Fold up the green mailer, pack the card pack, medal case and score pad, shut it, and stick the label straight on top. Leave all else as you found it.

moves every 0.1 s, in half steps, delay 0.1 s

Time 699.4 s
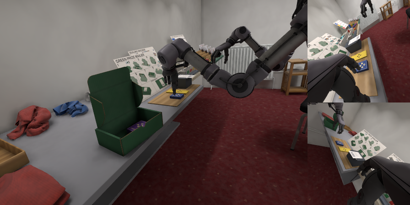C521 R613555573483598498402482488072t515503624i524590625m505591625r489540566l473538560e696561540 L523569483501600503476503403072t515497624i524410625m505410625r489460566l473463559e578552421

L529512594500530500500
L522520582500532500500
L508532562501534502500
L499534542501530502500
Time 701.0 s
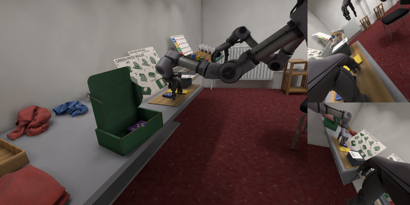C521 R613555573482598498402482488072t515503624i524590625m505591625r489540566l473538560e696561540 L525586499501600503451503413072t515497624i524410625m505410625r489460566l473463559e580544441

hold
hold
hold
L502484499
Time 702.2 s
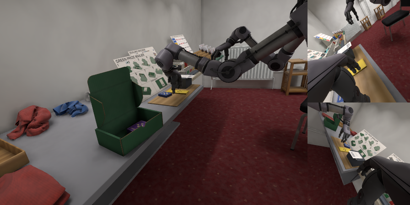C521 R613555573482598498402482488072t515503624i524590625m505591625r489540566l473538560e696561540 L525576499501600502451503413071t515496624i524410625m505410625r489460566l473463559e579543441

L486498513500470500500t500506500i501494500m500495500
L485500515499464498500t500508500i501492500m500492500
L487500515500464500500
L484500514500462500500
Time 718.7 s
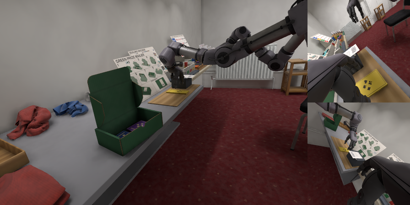C521 R613555573482598498402482488072t515503624i524590625m505591625r489540566l473538560e696561540 L532576524501600502449502414077t515499624i525407625m505407625r489460566l473463560e581529458

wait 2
Lt500498500i500501500m500501500
Lt500493501i500503501m500503500r500500499l500500499
L493502503501500502500t500498500i500501500m500501500r500499500l500499500
L479506507504496505500t500501500r500499500
L477520508504496505500r500500501
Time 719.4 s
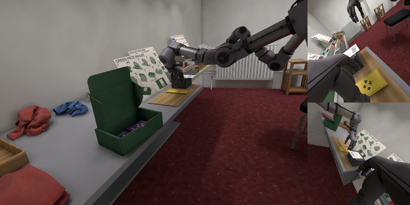C521 R613555573482598498402482488072t515503624i524590625m505591625r489540566l473538560e696561540 L530576525500600503450502414072t515496625i525409626m505409625r489459566l473462560e580528459

L486540504502498504500
L496544502l500501500
L500534500
L500522500
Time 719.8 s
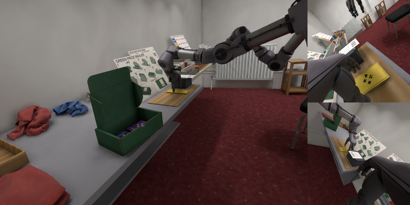C521 R613555573482598498402482488072t515503624i524590625m505591625r489540566l473538560e696561540 L528583525499600503450502413074t515498625i525409625m505408625r489460567l473462560e579525459

L498518501
L500514500
hold
L502506499
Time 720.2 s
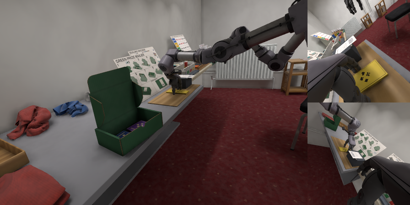C521 R613555573482598498402482488072t515503624i524590625m505591625r489540566l473538560e696561540 L528586525498600504451502413075t515498624i525409625m505408625r489460567l473463560e578523460

hold
Lt499499500
Lt499497500i500503500m500503500
Lt499495500i500505500m500505500
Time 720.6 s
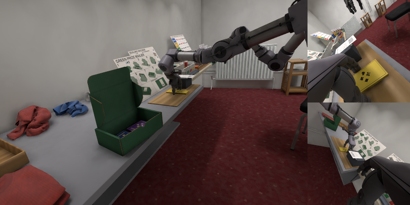C521 R613555573482598498402482488072t515503624i524590625m505591625r489540566l473538560e696561540 L528586525498600503451501413073t516498624i524410625m505410625r489460567l473463560e578523460

Lm500505500
Lt499495500i500505500m500505500
Lt499494500i500505500m500505500
Li500505500m500505500
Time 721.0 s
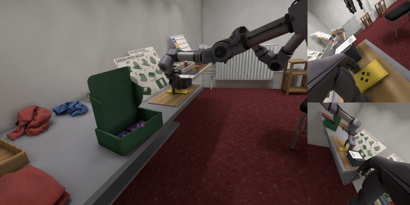C521 R613555573482598498402482488072t515503624i524590625m505591625r489540566l473538560e696561540 L527586525498600503451501413066t515497624i524416625m505415625r489460567l473463560e578523460

Lt500494500i500505500m500505500
Lt500494500i500505500m500505500
Lt500494500i500505500m500505500
Lt500493500i500505500m500505500
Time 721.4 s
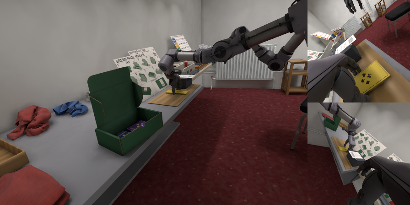C521 R613555573482598498402482488072t515503624i524590625m505591625r489540566l473538560e696561540 L527586525498600503451501413057t515494624i523422625m505422625r489460567l473463560e578523460

Li500505500m500505500
Lt500498501i500505500m500501500
Lt500496501i500501500m500501500
Lt500491500i500502499m500503499r500500498l500500499
Lt501486499i500504499m500506498r500500497l500500497
Lt501483499i500506499m500507498r500500497
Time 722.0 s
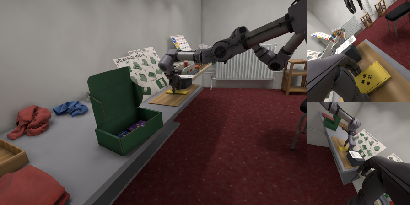C521 R613555573482598498402482488072t515503624i524590625m505591625r489540566l473538560e696561540 L527586525498600503451501413054t515493624i523424625m505424625r489460565l473463559e578523460

Lt501484499r500500497l500500497
Li499507499m500507498r500500497l500500498
Lr500500497l500500498
Lr500500497l500500498
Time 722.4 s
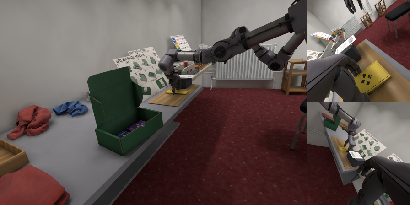C521 R613555573482598498402482488072t515503624i524590625m505591625r489540566l473538560e696561540 L527586525498600503451501413054t515493624i523424625m505424625r489460562l473463556e578523460

L504500500
L504494500r500499497l500499498
L503484501
L498474501
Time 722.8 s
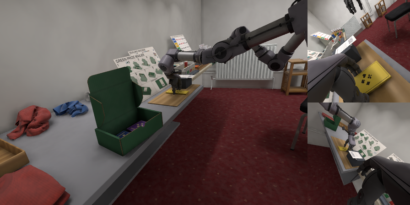C521 R613555573482598498402482488072t515503624i524590625m505591625r489540566l473538560e696561540 L528586525498600503450502413053t515492624i523424625m505424625r488459558l473462553e579525459

L498476501m500507499r500499498l500499498
L500488500
hold
hold
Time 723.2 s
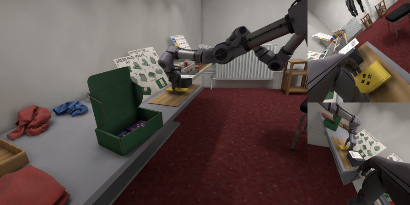C521 R613555573482598498402482488072t515503624i524590625m505591625r489540566l473538560e696561540 L528582525498600504450502413053t515492624i523424625m505424626r488458556l473461551e579526459

Lr500499500l500499500
L500484496500494500500
L501456487500482500500
L503438477500474500500
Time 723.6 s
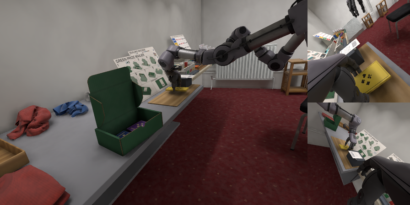C521 R613555573482598498402482488072t515503624i524590625m505591625r489540566l473538560e696561540 L528578524498600504456502410053t515492624i523424625m505424626r488457556l472460551e581531457

L497438460500472500500
L491448441499470498500
L481468419499472498500
L476488401499478498500
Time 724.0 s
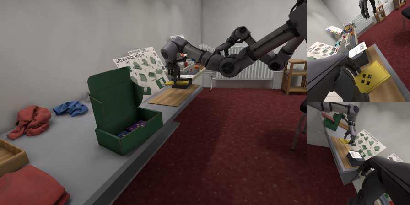C521 R613555573482598498402482488072t515503624i524590625m505591625r489540566l473538560e696561540 L526567510497600503477503403053t515492624i523424625m505424626r488457556l472460551e584543449

L471498390499480498500
L468498389500480500500
L469498391500480500500
L470498393499478498500
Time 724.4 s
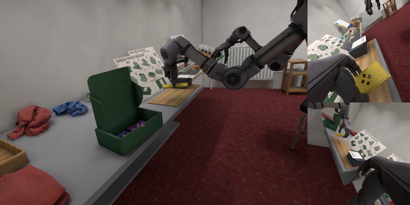C521 R613555573482598498402482488072t515503624i524590625m505591625r489540566l473538560e696561540 L520566490496600503490503401053t515492624i523424625m505424626r488457556l472460551e581551430

L471498390499478498500
L471498390500480500500
L469498391500480500500
L469500391499480498500
